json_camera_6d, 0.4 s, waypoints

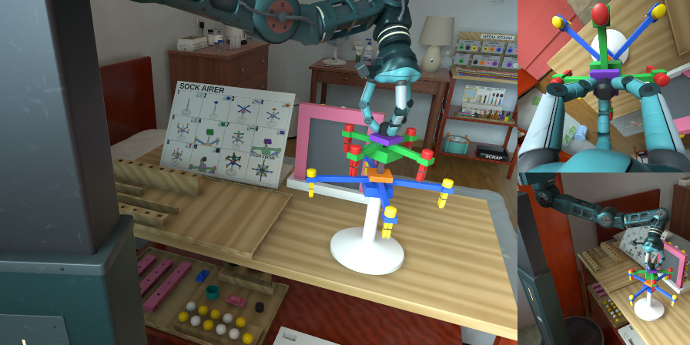R 265 -94 812, 1 94 35, -6 -35 93, 26, tips 0 -20 152, 19 11 152, -18 11 152. Base. Camera 1340, 3 -91 -42
{"arm": {"position": [0.265, -0.094, 0.812], "rotation": [-0.998, 0.034, -0.053, -0.062, -0.353, 0.934], "gripper": 0.026, "thumb": [0.000, -0.020, 0.152], "index": [0.019, 0.011, 0.152], "middle": [-0.018, 0.011, 0.152]}, "base": [0.000, 0.000, 0.000]}

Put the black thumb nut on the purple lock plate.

{"arm": {"position": [0.265, -0.095, 0.812], "rotation": [-0.949, 0.130, -0.288, -0.316, -0.339, 0.886], "gripper": 0.031, "thumb": [0.000, -0.023, 0.152], "index": [0.022, 0.013, 0.152], "middle": [-0.021, 0.012, 0.152]}, "base": [0.000, 0.000, 0.000]}
